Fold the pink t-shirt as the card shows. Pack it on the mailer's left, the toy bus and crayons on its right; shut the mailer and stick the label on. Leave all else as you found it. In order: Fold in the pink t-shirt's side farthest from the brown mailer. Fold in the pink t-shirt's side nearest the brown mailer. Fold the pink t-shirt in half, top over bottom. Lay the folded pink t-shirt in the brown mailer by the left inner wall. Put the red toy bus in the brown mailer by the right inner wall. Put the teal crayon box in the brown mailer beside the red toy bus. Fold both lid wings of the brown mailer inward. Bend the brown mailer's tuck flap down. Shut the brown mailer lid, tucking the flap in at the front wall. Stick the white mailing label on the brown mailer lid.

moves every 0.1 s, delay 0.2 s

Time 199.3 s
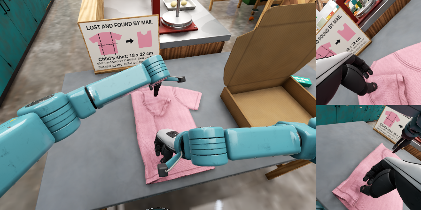C553 R504620293483596479464514592012t515533625i521560626m504561625e594577286 L496621364500600500523500403024t515473624i521434626m504434625e442572296 E500552

B506478493
B510463488
B513452485
B514448483
B513451484
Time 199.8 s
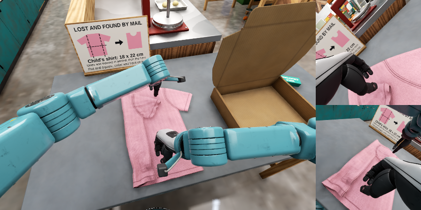C553 R504620293484596479464514592012t515533625i521560626m504561625e591577286 L496621364500600500523500403024t515473624i521434626m504434625e439572295 E500552

B511459487
B507471491
B503487496
hold
L497500499
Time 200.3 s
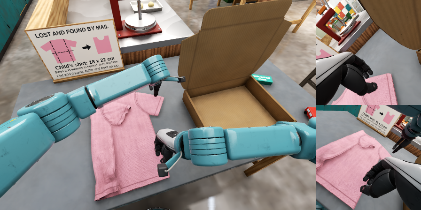C553 R503620293483596479464514592012t515533625i521560626m504561625e592577286 L496621364500600500523500403024t515473624i521434626m504434625e440572295 E500552

hold
hold
R501500500
hold
hold
